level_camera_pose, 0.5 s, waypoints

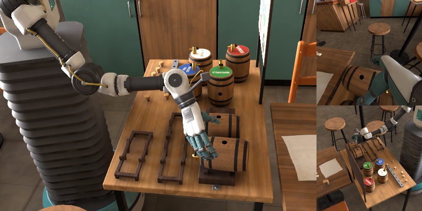R 112 757 802, 63 78 0, -21 17 -96, 96, tips 15 -19 119, 21 113 120, 4 113 121, -13 115 117, -27 106 101. Base. Camera 918, -6 60 79, 100 10 0
R528689451563578500479517404096t500500500i500500500m500500500r500500500l500500500 B500500500

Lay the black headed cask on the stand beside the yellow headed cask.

R526693448539587531476542412096t500499500l498505496
